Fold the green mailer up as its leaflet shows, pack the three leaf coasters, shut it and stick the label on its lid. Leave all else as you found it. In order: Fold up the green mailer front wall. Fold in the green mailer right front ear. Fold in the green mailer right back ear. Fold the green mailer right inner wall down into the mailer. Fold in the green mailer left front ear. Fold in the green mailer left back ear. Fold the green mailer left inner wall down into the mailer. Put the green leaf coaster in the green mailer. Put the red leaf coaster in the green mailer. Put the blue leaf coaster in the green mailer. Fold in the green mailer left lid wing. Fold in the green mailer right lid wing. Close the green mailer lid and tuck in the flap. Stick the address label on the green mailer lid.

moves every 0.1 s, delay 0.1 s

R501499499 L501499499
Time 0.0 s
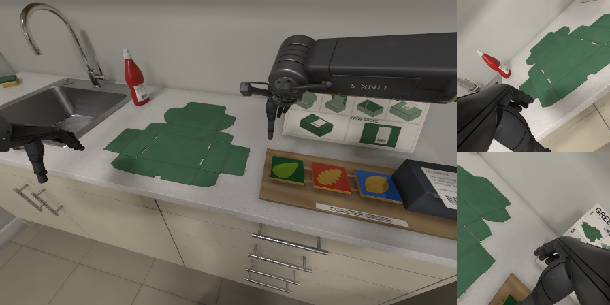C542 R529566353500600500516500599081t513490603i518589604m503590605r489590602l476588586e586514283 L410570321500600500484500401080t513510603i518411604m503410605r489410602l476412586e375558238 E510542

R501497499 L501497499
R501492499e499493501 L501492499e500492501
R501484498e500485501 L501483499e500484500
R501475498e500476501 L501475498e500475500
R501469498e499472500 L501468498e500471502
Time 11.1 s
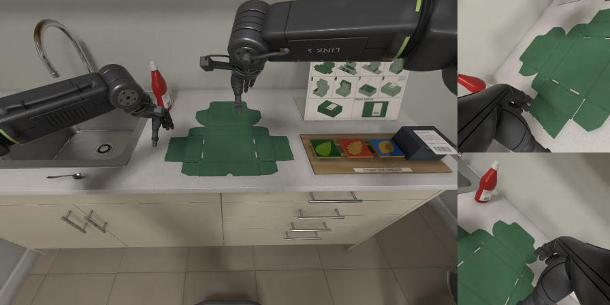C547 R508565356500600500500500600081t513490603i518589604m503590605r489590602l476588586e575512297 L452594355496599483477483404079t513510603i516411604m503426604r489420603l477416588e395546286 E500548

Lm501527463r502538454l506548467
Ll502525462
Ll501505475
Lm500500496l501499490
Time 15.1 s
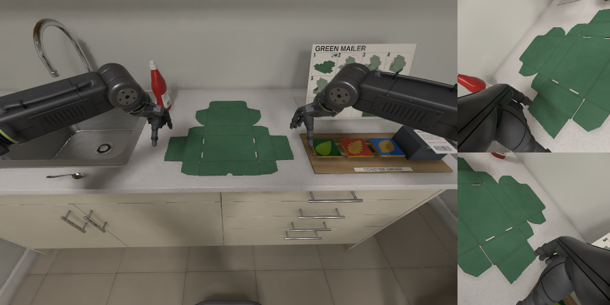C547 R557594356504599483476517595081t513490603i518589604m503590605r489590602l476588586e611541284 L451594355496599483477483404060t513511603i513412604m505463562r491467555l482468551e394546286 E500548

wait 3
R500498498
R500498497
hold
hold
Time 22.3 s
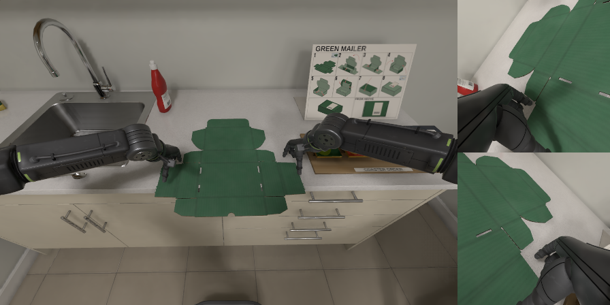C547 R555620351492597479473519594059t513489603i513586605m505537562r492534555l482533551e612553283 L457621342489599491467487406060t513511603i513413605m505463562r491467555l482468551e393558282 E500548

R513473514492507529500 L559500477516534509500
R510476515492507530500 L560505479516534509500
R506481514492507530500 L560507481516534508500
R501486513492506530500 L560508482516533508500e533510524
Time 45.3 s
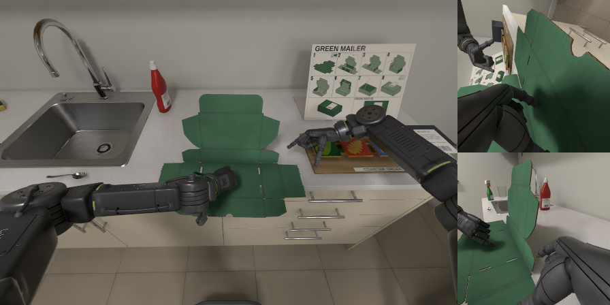C547 R562610348455578457428497569061t513489603i513589604m506537562r491534555l482533551e611572279 L495625335481578559404497473054t513510603i521423607m505463562r491467555l482468551e409581288 E500548

R481517432533509487500 L486499521458513490500t499500500i497499500e505475514
R475518431533510489500 L488502521459512492500i498500500e520495515
R472516440531507491500 L493505516468510493500i498498499e525503515
R470513453527504493500 L497509509481507495500i498498499e519507509
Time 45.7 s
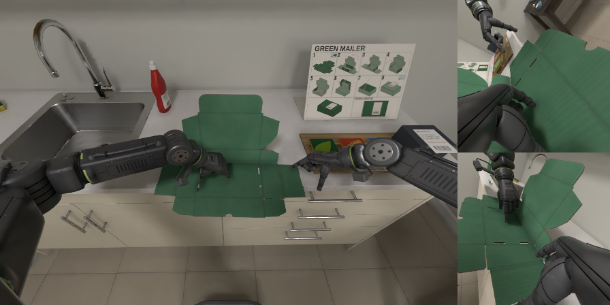C547 R559616329472596493431486571061t513489603i513588604m506537562r491534555l482533551e626564255 L491626341496599517400498491056t513511603i517419606m505463562r491467555l482468551e408571293 E500548

R469510464523501494500 L499513503i497498499e511508503
R470510469521500493500 L499516500
R468512470523500491500
R467514471526501490500 Li497500500
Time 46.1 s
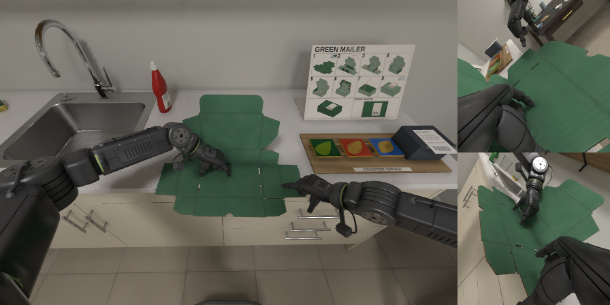C547 R550621316482596522432472567061t513489603i513588604m506537562r491534555l482533551e629562247 L491628343503600500400503498058t512511603i515418606m505463562r491467555l482468551e413573296 E500548

R464515471529501489500 L499515501
R460517469532502488500 Lt501498501i497500500
R455520466533501488500
R450524465529499489500
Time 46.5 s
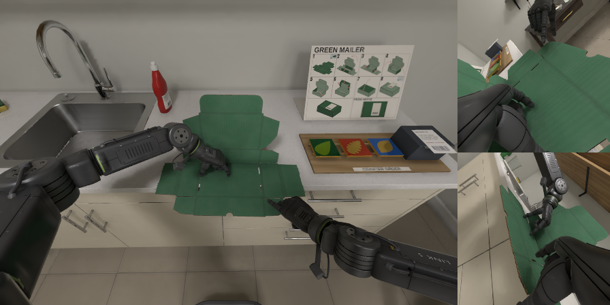C547 R538627307494586551428461557061t513489603i513588604m506537562r491534555l482533550e625578244 L491628344504600500400504498058t512512603i515419606m505463562r491467555l482468551e413574297 E500548

R450527472522497491500e458562477 Lt502497501i497500499
R459530491513497494500 Li496500499
R471528510
R484520523
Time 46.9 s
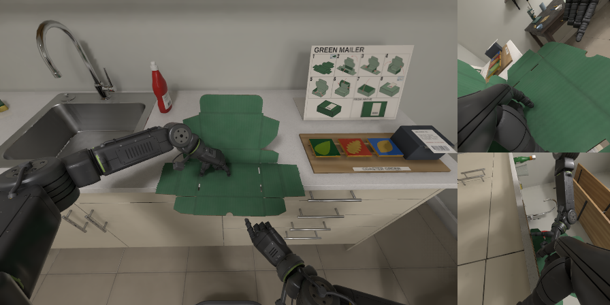C547 R523635298501568573422454543061t513489603i513588604m506537562r491534555l482533551e611601236 L491628344504600501400504498058t511512603i514419605m505463562r491467555l482468551e413574297 E500548

R492507523499499500500 Lt503496501i497502500
R498493516497499500500 Li497502501
R501481509494499499500 Lt504495502i497503501
R502472508491497497500
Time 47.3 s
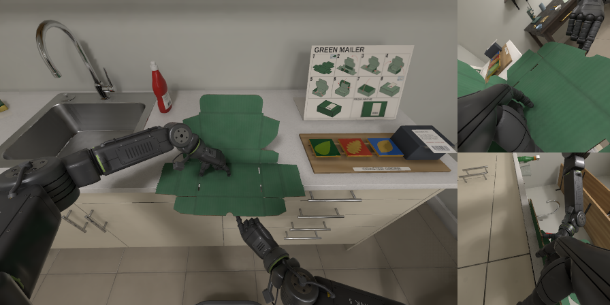C547 R518638304501568574421455542061t513489603i513588604m506537562r491534555l482533551e607605240 L491628343503600501400503499058t511512602i513419606m505463562r491467555l482468551e413574297 E500548

R503466513486495495500 Li497503500
R503462519477492494500i498502499 Lt504495501i497503500
R503462525468489493500i497505498
R502464531461487492500i497507497
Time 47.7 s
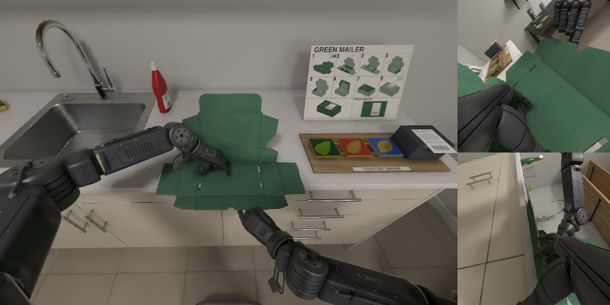C547 R519629306501578563418465545058t513489603i515584606m506537562r491534555l482533550e610600249 L491628344503600501400503498058t512511603i511418605m505463562r491467555l482468551e413574297 E500548

R502468536461486492500i497508497e499448574 Lt505494502i501503501
R501475540466487492500i497508497 L497515500
R501482540473489494500i496508496 Li502504501
R501490539478494496500i495508496 Lt505494501i503504501
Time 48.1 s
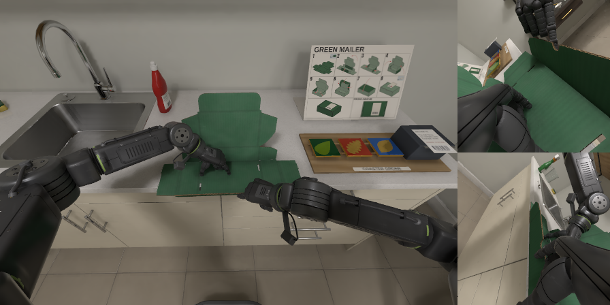C547 R520620315504596526409493540060t513489603i515586605m506537562r491534555l482533550e610584273 L491628344502600501400502498058t512511603i510418605m505463562r491467555l482468551e413573297 E500548

R500497535482498497500i495508496
R499503531485500498500 Lt504495501i504504501
R499507525488501498500i495507496 Lt504496500
R500510520i495506497 Li504505501
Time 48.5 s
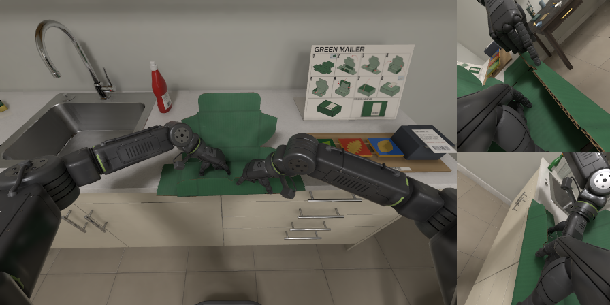C547 R520618325508600503406506534061t513489603i514589604m506537562r491534555l482533550e604580284 L491628344502600501400502498057t513510603i511416605m505463562r491467555l482468551e413573297 E500548

R500510514 Li504506502
Lt505496501i504507502
Ri495504497 Li504508502
Ri494504497 Li505508502
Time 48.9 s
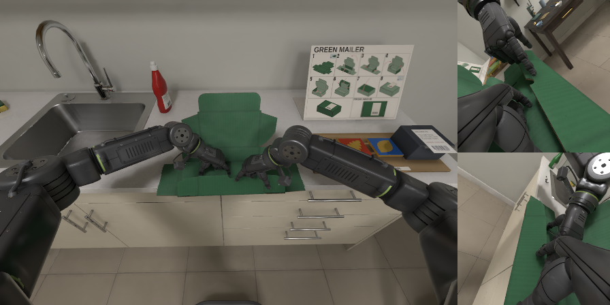C547 R520619330507600498406508533062t513489603i514590603m506537562r491534555l482533550e601580287 L491628344502600501400502497058t513510602i511416605m505463562r491467555l482468551e413573297 E500548

Lt504495501
Ri493503498 Li505508502
R501506505 Li506508502
hold
Ri492502498
Li507508502
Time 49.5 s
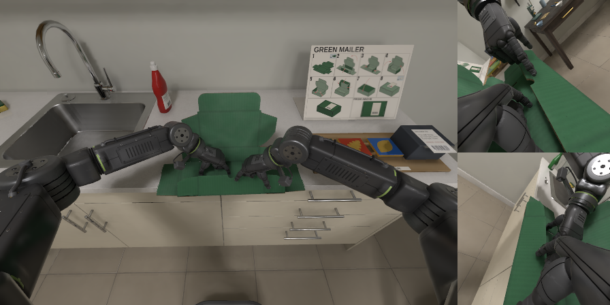C547 R520620330507600498406507532062t513489603i514590603m506537562r491534555l482533550e601580286 L491628345502600501400502497058t513510602i512416605m505463562r491467555l482468551e413573297 E500548

hold
Ri492501498
Ri491501498
Ri491500498
Ri491499499
Ri491497499
Ri491496500 Lt503496501
Ri492495500
Ri492493501
Ri492492501
Ri492491501
Ri492490501
Ri492489501
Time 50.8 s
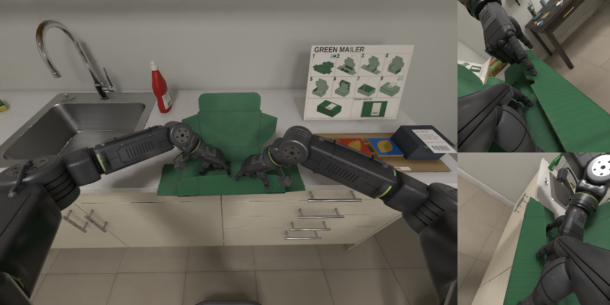C547 R519619330506600498406507532061t513489603i513588604m506537562r491534555l482533550e601580287 L491628344502600501400502496058t513510603i513416605m505463562r491467555l482468551e413573297 E500548

Ri493489501
Ri493488502
Ri493487502
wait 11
Li505509502
hold
hold
Li504509502
R504507506
R506507510499500497500
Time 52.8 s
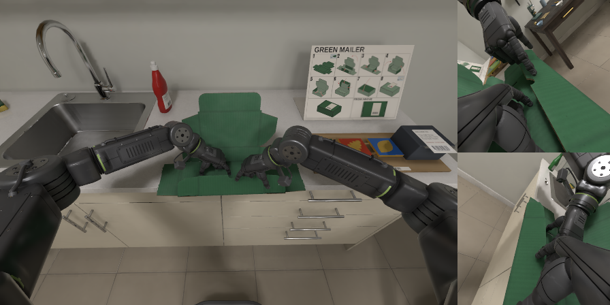C547 R519619330506600498405507532060t513489603i513587604m506537562r491534555l482533550e601580287 L491628344501600501400502496058t513510603i513416605m505463562r491467555l482468551e414573297 E500548

R508506513499497498500
R508506514
hold
hold
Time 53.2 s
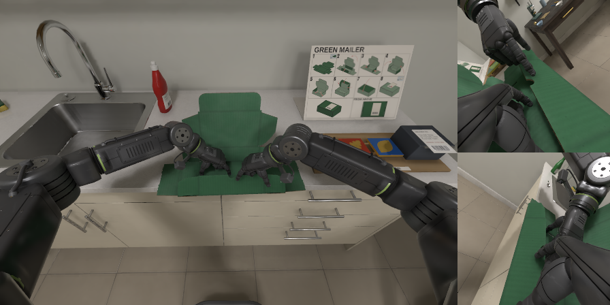C547 R520619332506600498404506527060t513489603i514586605m506537562r491534555l482533550e601580287 L491628345501600501400501497058t513510603i513416605m505463562r491467555l482468551e414573297 E500548

hold
Ri491488501
hold
Ri490488501
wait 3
Ri489488500
hold
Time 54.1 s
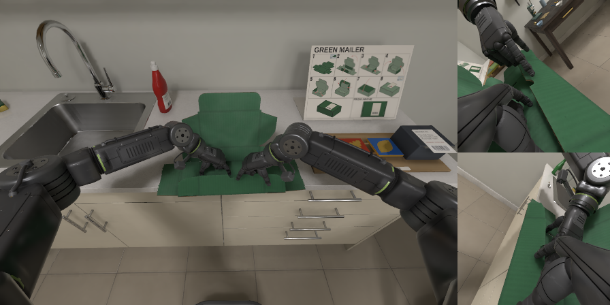C547 R520619332506600498404506526059t513489603i514586605m506537562r491534555l482533550e601580288 L491628345501600501400501497057t513510603i513416605m505463562r491467555l482468551e414573297 E500548

hold
hold
hold
hold
hold
Ri490489500
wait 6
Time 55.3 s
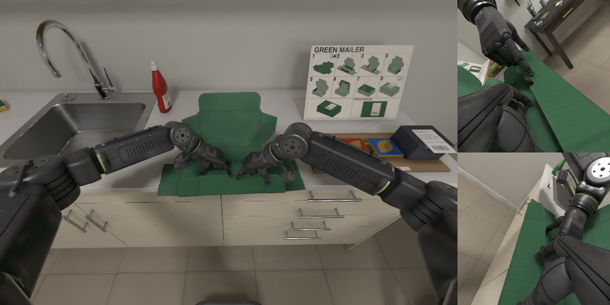C547 R520619332506600498404506526059t513489603i513585605m506537562r491534555l482533550e601580288 L491628345501600501400501497057t513510603i513416605m505463562r491467555l482468551e414573297 E500548

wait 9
Li504509502
hold
hold
hold
R505506506
R505502501501503497500
R505497495503503497500
R506494486508503499500
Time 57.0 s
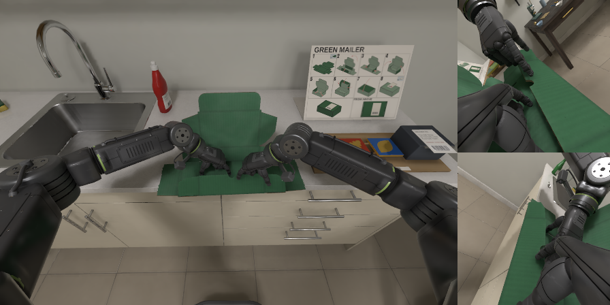C547 R520619331506600499404506526058t513489603i510584605m506537562r491534555l482533550e602579287 L491628344501600501400502497057t513510603i513416605m505463562r491467555l482468551e414573297 E500548

R505493477514504502500
R504497469517505504500i495496500 Li502509502
R502501465518506505500
R501507465520508506500i495499499
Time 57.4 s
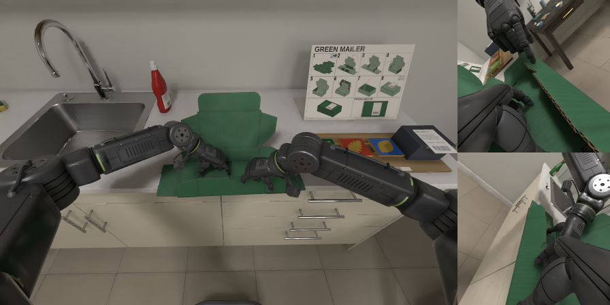C547 R521617325505599512405501530054t513489603i510576606m506537562r491534555l482533550e607579280 L491628344502600501400502497058t515510603i515416605m505463562r491467555l482468551e413573296 E500548

R500511468522509507500i499508499
R499508477517507506500i502512498
Ri503511498 Li501508502
hold
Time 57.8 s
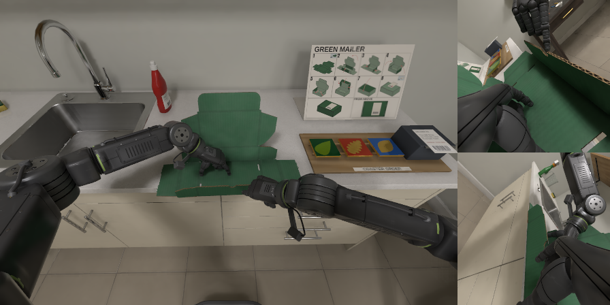C547 R522619314499593536409485538059t513490603i510585605m506537562r491534555l482533550e614585267 L491628344502600501400502497058t514510603i514416605m505463562r491467555l482468551e413573297 E500548

hold
hold
hold
hold
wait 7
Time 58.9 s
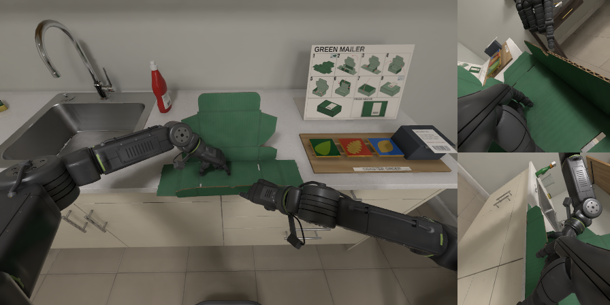C547 R521620314499593537409484538061t513490603i512588604m506537562r491534555l482533550e614585266 L491628344502600501400502497058t514510603i513416605m505463562r491467555l482468551e413573297 E500548

Li501508501
hold
hold
Li501508502
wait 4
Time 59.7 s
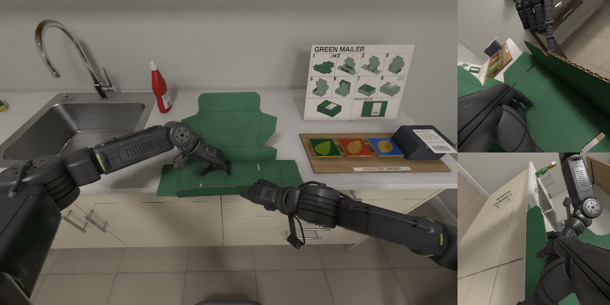C547 R521620314499593537409484538061t513490603i512588604m506537562r491534555l482533550e614585266 L491628344502600501400502498058t513510603i513417605m505463562r491467555l482468551e413573297 E500548

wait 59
Li502508502
hold
hold
hold
hold
R521502503489496500500 Li502507501
R542503507478493500500
R559503511472492501500 Li502506501
R563503513473492502500
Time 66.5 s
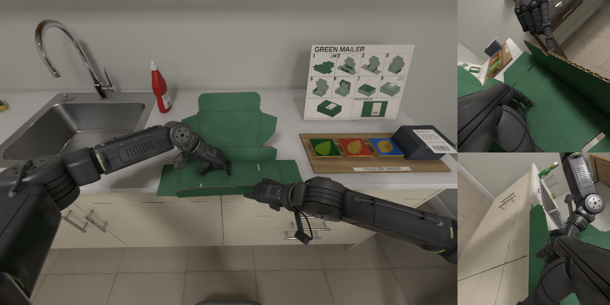C547 R530621314499597523407490535061t513490603i512589604m506537562r491534555l482533550e620575265 L491628344502600501400502497058t514510603i513416605m505463562r491467555l482468551e413573297 E500548

R563505513481493503500 Li502507502
R558507515490493502500 Li501508502
R541506526496493501500
R521504539498491500500
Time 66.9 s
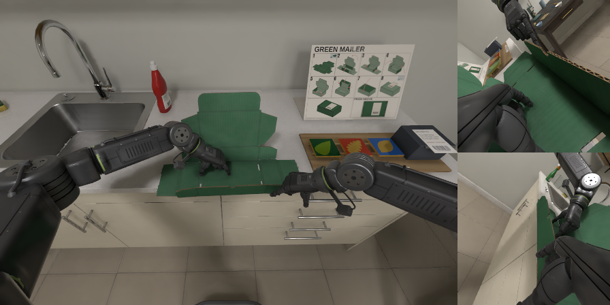C547 R550623318495600502404495529061t513490603i512589604m506537562r491534555l482533550e624568260 L491628344502600501400502497058t513510603i513417605m505463562r491467555l482468551e413573296 E500548

R499502546497488500500
R484501546496487500500
R471501538493487500500
R463502529491488499500i499502499e460511549
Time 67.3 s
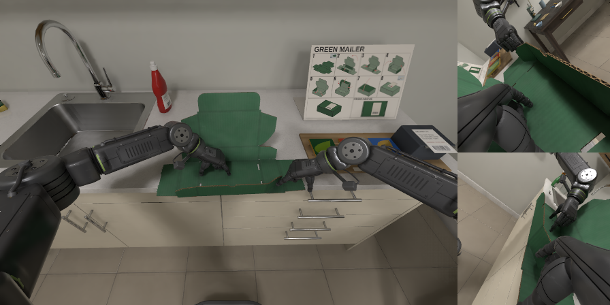C547 R551623331494600499402495517060t513489603i513588604m506537562r491534555l482533550e618572270 L491628344502600501400502498058t513510603i513417605m505463562r491467555l482468551e413573297 E500548

R460503516488489498500
R460503505487490497500
R465504494487491497500e471501528
R471504488488493497500i500504498e480496520
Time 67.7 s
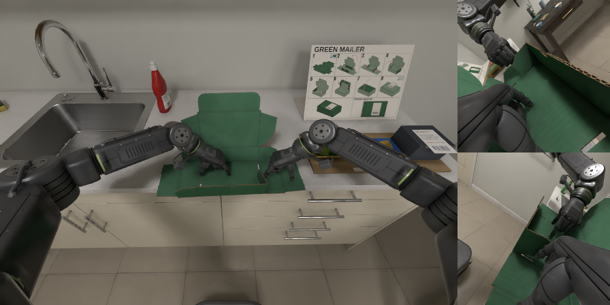C547 R537625337497598483400498502060t513489603i512586605m506537562r491534555l482533550e602576287 L491628344502600501400502498058t514510603i513417605m505463562r491467555l482468551e413573296 E500548

R480504485491496498500i500505498e490496511
R487503485494498499500 Li501507501
R493502489i501506498
hold
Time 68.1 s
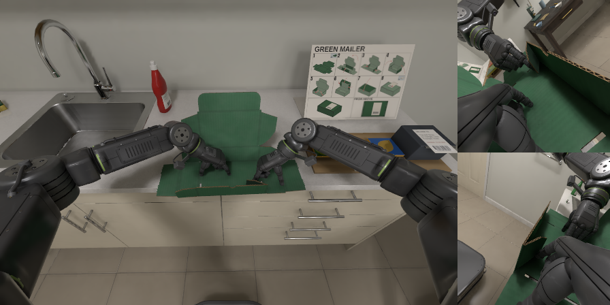C547 R531625332501596473400500497060t513489603i512587604m506537562r491534555l482533550e600575290 L491628344502600501400502498058t514510603i513417605m505463562r491467555l482468551e413573296 E500548

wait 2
Li502508502
Ri501500500
Ri500499500
Li501508502
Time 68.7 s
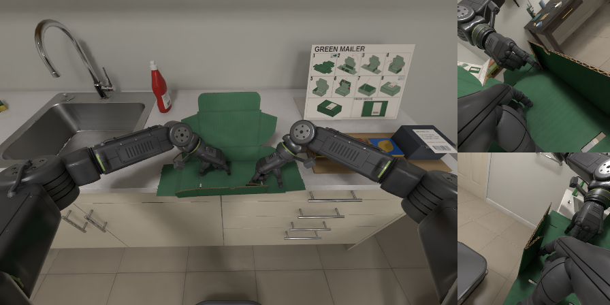C547 R531625330501596473400500497062t513489603i513592603m506537562r491534555l482533550e600575290 L491628344502600501400502498058t514510603i513416605m505463562r491467555l482468551e413573296 E500548

Ri500499501
hold
Ri501498501
hold
Ri501498501
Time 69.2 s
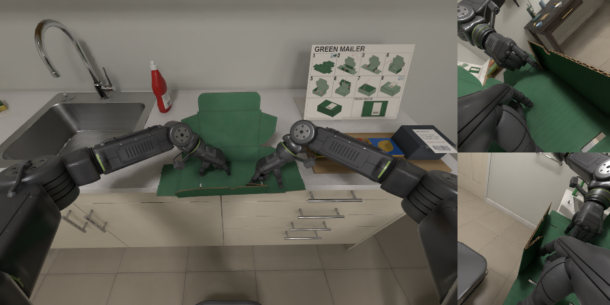C547 R531625330501596473400500497062t513489603i513590603m506537562r491534555l482533550e600575290 L491628344502600501400502498058t514510603i513417606m505463562r491467555l482468551e413573296 E500548

Li501507501
Ri500498501
R500501500
hold
hold
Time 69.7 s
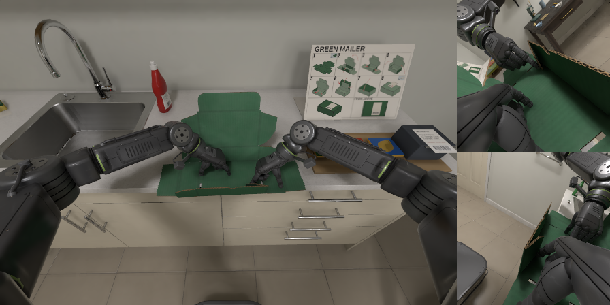C547 R531625330501596473400500497061t513489603i513588604m506537562r491534555l482533550e600575290 L491628344502600501400502498058t514510603i513416605m505463562r491467555l482468551e413573296 E500548

Li501508502
hold
hold
Ri501500500
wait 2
Ri500502499
hold
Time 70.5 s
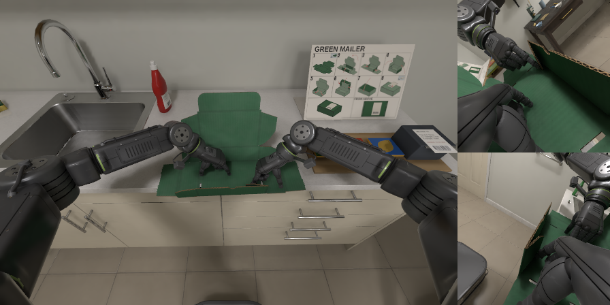C547 R531626330501596473400500497060t513489603i513587605m506537562r491534555l482533550e600575290 L491628344502600501400502498058t514510603i513417605m505463562r491467555l482468551e413573296 E500548

Ri500503499
Ri500504498
Ri500505498
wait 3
R501500503501500500500i501504498
R510498512505502501500
R520496521509505502500 Li502507501
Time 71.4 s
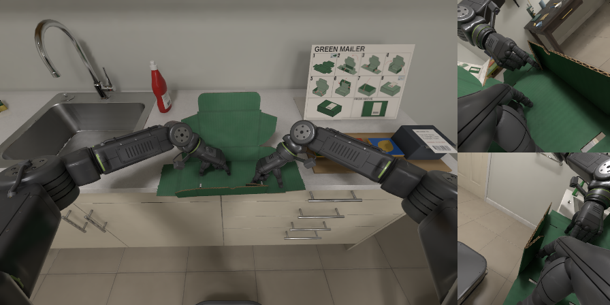C547 R531625331501596473400500497061t513489603i513588604m506537562r491534555l482533550e600575290 L491628344502600501400502498058t513510603i513417605m505463562r491467555l482468551e413573296 E500548

R530496520513507502500i500504498
R536496515514510502500i500502499
R541494514511517504500i500501500
R544492518506524506500 Li501508502
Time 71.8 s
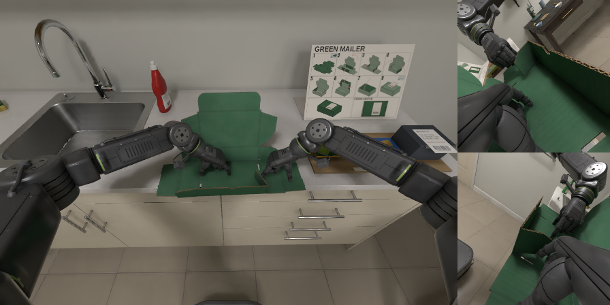C547 R541624337496599487400497506060t513489603i513588604m506537562r491534555l482533550e605574285 L491628344502600501400502498058t514510603i513416605m505463562r491467555l482468551e413573296 E500548

R542493528502525508500
R538495536500523508500e507496493
R534496544500520507500
R529496547500519507500
